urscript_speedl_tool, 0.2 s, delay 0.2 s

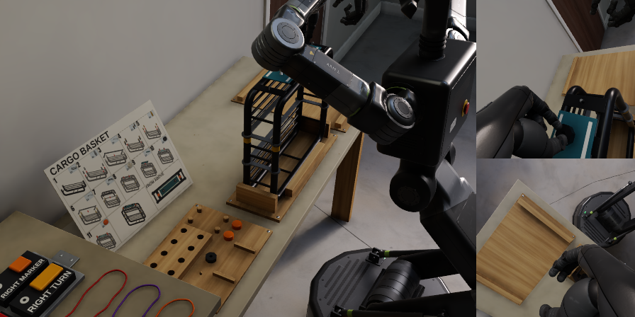R 349 789 1875, -70 61 37, 54 79 -29, 41, tips 15 19 124, 24 75 125, 6 75 125, -10 40 66, -21 39 60. L 202 751 1598, 0 100 -1, 30 -1 -95, 0, tips 15 -35 124, 16 -58 125, 6 -43 74, -10 -40 66, -21 -39 59. Base. Camera 1180, 0 60 80, 100 0 0

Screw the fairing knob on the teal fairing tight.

speedl(in_tool([0.000, 0.001, -0.002, 0.00, 0.00, 0.00]), a=5) # right
rq_move(143) # right
set_thumb([0.000, 0.000, 0.000]) # right
set_index([0.000, 0.000, 0.000]) # right
set_middle([0.000, 0.000, 0.000]) # right
set_ring([0.000, 0.000, 0.000]) # right
set_little([0.000, 0.000, 0.000]) # right
speedl(in_tool([0.001, -0.002, 0.001, -0.02, 0.01, -2.26]), a=5) # left
rq_move(253) # left
set_thumb([0.000, 0.000, 0.000]) # left
set_index([0.000, 0.000, 0.000]) # left
set_middle([0.000, 0.000, 0.000]) # left
set_ring([0.000, 0.000, 0.000]) # left
set_little([0.000, 0.000, 0.000]) # left
set_base([0.000, 0.000, 0.00])
